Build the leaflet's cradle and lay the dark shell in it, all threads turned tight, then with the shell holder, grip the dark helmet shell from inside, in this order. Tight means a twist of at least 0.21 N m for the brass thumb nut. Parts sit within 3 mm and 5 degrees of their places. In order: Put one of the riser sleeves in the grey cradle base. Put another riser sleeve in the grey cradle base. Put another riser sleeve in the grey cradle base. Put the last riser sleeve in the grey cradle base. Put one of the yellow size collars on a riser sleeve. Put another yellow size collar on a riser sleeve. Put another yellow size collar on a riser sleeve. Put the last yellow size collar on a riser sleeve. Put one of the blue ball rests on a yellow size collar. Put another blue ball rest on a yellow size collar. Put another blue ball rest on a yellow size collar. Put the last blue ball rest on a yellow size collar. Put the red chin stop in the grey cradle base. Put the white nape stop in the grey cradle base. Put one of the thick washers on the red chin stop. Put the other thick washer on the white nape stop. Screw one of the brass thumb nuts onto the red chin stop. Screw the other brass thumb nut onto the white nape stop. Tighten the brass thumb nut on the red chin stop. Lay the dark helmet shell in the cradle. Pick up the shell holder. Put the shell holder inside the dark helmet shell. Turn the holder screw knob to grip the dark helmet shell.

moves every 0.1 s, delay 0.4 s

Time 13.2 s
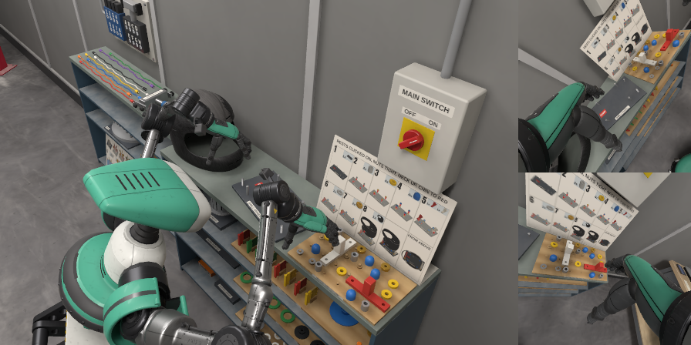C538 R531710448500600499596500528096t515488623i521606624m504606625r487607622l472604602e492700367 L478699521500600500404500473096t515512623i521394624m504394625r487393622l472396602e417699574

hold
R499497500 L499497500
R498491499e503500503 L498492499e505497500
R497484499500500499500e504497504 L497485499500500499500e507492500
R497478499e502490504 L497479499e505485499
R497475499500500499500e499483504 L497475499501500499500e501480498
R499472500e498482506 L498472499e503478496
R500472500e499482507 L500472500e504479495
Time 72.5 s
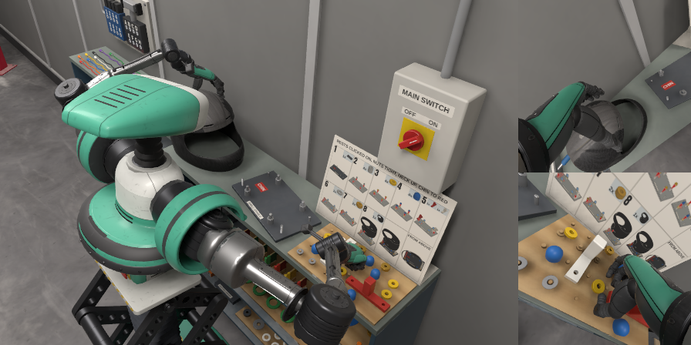C538 R563765471499600499574501568021t517521606i517572607m506544574r490540566l479539560e531684376 L456694600499600500414499449096t515512623i521394624m504394625r487393622l472396602e358671563

hold
R499506500
R499511500
R499512500
R500508500
R500507500
R500506500
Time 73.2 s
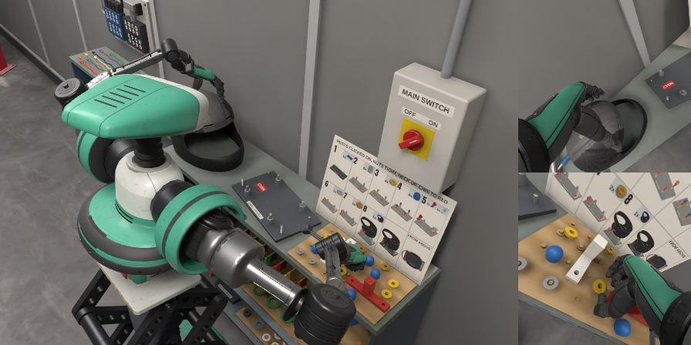C538 R562768471499600499574501568021t516521606i517572607m506544574r490540566l479539560e532685377 L456694600499600500414499449096t515512623i521394624m504394625r487393622l472396602e358671563

R500504500
Ri500501501
hold
Ri499502502
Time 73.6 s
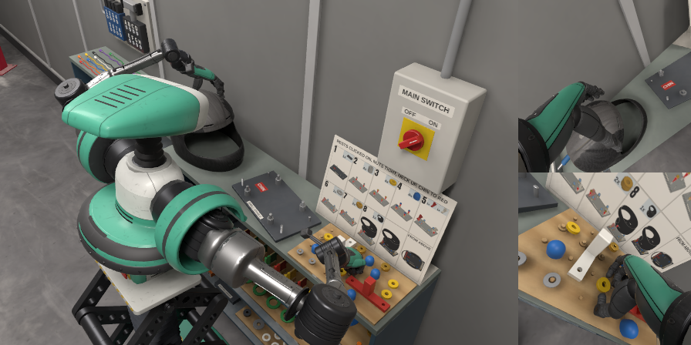C538 R563770471500600500574501568021t516521606i517571607m506544574r490540566l479539560e532686378 L456694600499600500414499449096t515512623i521394624m504394625r487393622l472396602e358671563

Rt500503501i500499502
Rt500505500i500496501
Rt501505500
Ri501496501
Ri501496501
Rt500502501i500496501
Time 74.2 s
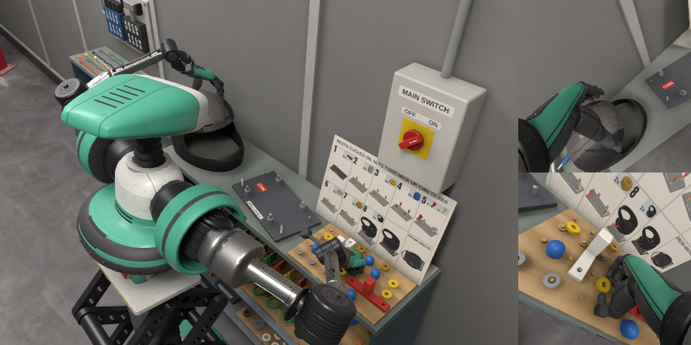C538 R563770471500600500574500568019t516523606i517570607m506544574r490540566l479539560e532686378 L456694600499600500414499449096t515512623i521394624m504394625r487393622l472396602e358671563

Rt500499500i499500500
Rt500501499i500498499m500500498r500501498l500501498
R499503499t500502499m500500497r500500497l501500497
R499498499t501503500i501497500m500500497r500500497l501500497
R499492499m500500497r500500497l501500497
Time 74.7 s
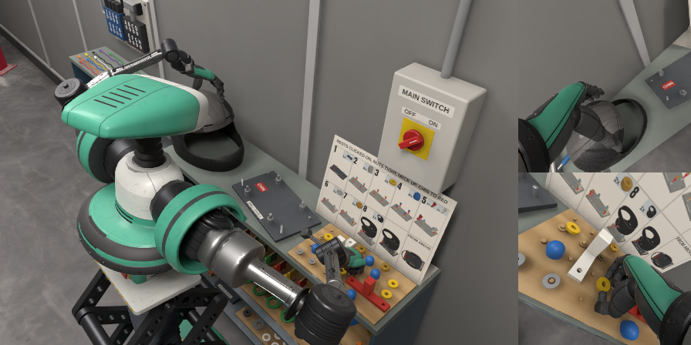C538 R563770471500600500574500568014t517526606i517567607m506544574r490540566l479539560e532686378 L456694600499600500414499449096t515512623i521394624m504394625r487393622l472396602e358671563

R500484500500499499500i500496500m500500497r500500497
R500478501500498499500t500501500i500498500m500500497r500500497l500501498
R498470504500496500500t500501499m500500497r500501498
R496463508500495500500
R491461521500493500500
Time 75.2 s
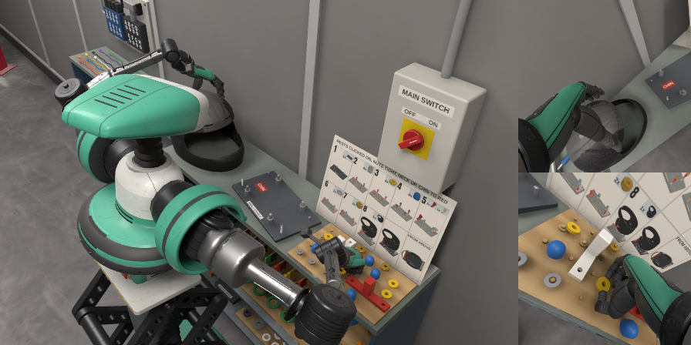C538 R562769471499600499574501568013t517526606i518566607m506544570r490540562l479539556e532685377 L456694600499600500414499449096t515512623i521394624m504394625r487393622l472396602e358671563

R487465532500493500500e511499515
R482477543500492501500e518505528
R480489549500492501500e521509538
R478497551499492500500
